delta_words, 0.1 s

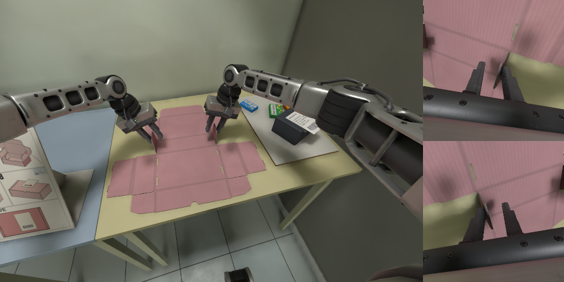R 6 436 467, -32 95 -6, -93 -33 -19, 30. L -198 435 425, 32 94 7, -93 33 -19, 30. Base. Head -10 47. Camera 502, 0 73 68, 100 0 0

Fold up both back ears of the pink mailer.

R left 21 down 6 near 4 tipnear 1 tipleft 3 close 1 L right 21 down 6 away 5 tipaway 1 tipright 3 B500500500 E500500
